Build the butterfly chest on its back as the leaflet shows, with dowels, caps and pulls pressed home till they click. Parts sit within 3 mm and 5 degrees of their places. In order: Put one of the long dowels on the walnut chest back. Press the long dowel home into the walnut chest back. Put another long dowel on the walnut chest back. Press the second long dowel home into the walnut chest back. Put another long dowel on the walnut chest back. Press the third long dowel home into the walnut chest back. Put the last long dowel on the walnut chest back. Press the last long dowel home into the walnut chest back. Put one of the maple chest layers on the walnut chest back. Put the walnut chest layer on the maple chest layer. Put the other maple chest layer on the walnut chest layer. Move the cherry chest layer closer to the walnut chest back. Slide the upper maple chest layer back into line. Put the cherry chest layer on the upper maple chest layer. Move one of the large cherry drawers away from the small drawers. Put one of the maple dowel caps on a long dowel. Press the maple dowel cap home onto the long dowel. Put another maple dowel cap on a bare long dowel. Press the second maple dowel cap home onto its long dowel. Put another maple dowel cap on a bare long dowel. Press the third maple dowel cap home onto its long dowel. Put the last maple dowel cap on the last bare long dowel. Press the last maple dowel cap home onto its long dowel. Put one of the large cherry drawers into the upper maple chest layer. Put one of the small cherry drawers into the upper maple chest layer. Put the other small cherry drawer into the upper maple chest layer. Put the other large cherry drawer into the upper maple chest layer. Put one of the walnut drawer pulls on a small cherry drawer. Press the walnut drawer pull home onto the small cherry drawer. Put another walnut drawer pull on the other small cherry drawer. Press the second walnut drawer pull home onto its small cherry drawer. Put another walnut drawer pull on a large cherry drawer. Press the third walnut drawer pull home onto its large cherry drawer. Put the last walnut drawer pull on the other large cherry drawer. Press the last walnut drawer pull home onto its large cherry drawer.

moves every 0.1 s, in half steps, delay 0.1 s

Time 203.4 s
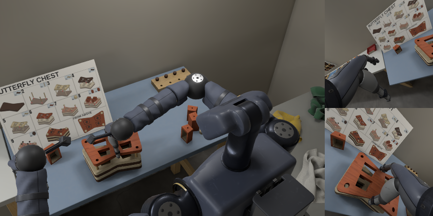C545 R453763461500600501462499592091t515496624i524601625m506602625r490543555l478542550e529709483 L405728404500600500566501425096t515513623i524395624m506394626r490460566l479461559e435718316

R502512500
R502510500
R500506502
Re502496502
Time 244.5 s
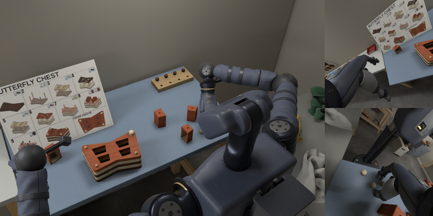C545 R553782509500600500510500401034t515522624i523572626m506571625r490540566l478539560e619728509 L405727404500600500566501425096t515513623i524395624m506394626r490460566l479461559e435718316

R500524500
R500518500
R500510500
hold
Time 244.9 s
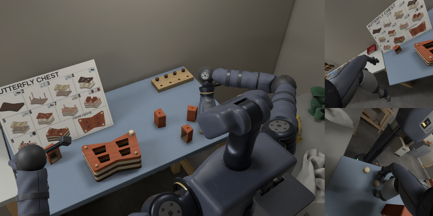C545 R552786510500600500510500401034t515522624i523572626m506571625r490540566l478539560e619730509 L405727404500600500566501425096t515513623i524395624m506394626r490460566l479461559e435718316

hold
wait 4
Rt500505500i500495500m500495500
hold
Rt500505500i500494500m500495500
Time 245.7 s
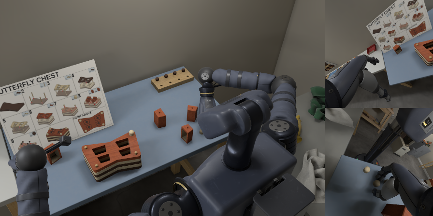C545 R552786510500600500510500401027t515526624i523568626m506568625r490540566l478539560e619730509 L405727404500600500566501425096t515513623i524395624m506394626r490460566l479461559e435718316

Rt500505500i500494500m500495500
Rt500504500i500494500m500495500
Rt500504500i500494500m500495500
Rt500504500i500494500m500495500
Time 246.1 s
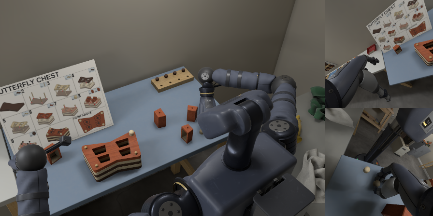C545 R552786510500600500510500401017t515530625i524562626m506562625r490540566l478539560e619730509 L405727404500600500566501425096t515513623i524395624m506394626r490460566l479461559e435718316

Rt500500499i500499500m500495500
Rt500504499i500498499m500499499
Rt501509497i499496498m500498498r500500498l501501498
Rt501511497i499495498r500500497
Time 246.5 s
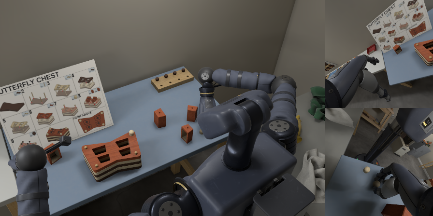C545 R552786510500600500510500401015t515530624i524560626m507561625r490540565l478539559e619730509 L405727404500600500566501425096t515513623i524395624m506394626r490460566l479461559e435718316

Rt501508498i499496499l501501497
Rm499497499r500500497
Rr500500497l500500498
Rr500500497l500500498
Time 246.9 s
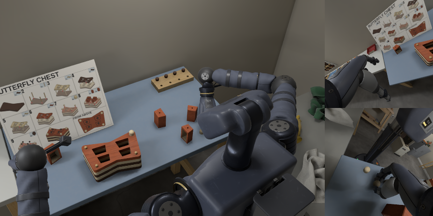C545 R552786510500600500510500401014t515531624i524560626m506561625r490540562l479540556e619730509 L405727404500600500566501425096t515513623i524395624m506394626r490460566l479461559e435718316

Ri499495498r500500497l500500498
Rt501508498l501501498
R500494500r500501497l500501498
R500482500
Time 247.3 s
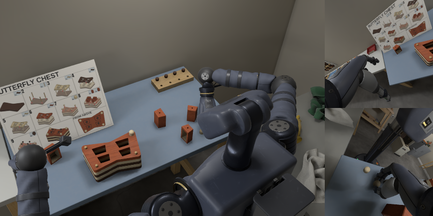C545 R552786510500600500510500401014t515531624i524560625m506560625r490541559l479541554e619730509 L405727404500600500566501425096t515513623i524395624m506394626r490460566l479461559e435718316

R498466498l500501498
R493448495
R479434485r500501499e485472509
R459426472
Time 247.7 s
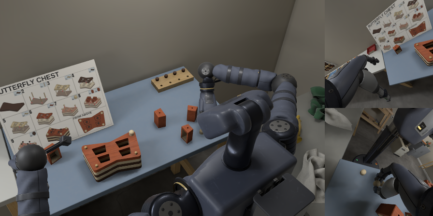C545 R550776508499600500510500401014t515532624i524560625m506560625r490541557l478542552e618726510 L405727404500600500566501425096t515513623i524395624m506394626r490460566l479461559e435718316

R441432459
R425446450
R418460443i499495499m500497499r499501499l500500499
R413472441e419492511
